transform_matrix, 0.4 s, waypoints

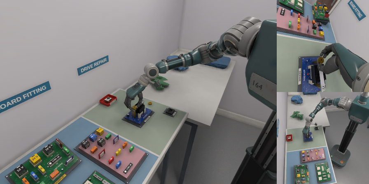R 374 -450 102, 0 -2 -100, 98 19 -1, 32, tips 15 23 124, 24 70 126, 6 70 125, -10 40 65, -21 39 59. Base. Camera 542 304 681, -21 -82 -53, -97 24 1
matrix: -0.187 0.982 -0.004 0.374 0.982 0.187 -0.017 -0.450 -0.016 -0.007 -1.000 0.102; gripper: 0.032; thumb: 0.015 0.023 0.124; index: 0.024 0.070 0.126; middle: 0.006 0.070 0.125; ring: -0.010 0.040 0.065; little: -0.021 0.039 0.059
base: 0.000 0.000 0.000

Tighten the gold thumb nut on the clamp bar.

matrix: -0.803 0.596 -0.002 0.374 0.596 0.803 -0.016 -0.450 -0.008 -0.014 -1.000 0.102; gripper: 0.033; index: 0.024 0.071 0.125; middle: 0.006 0.071 0.125; little: -0.021 0.039 0.060
base: 0.000 0.000 0.001
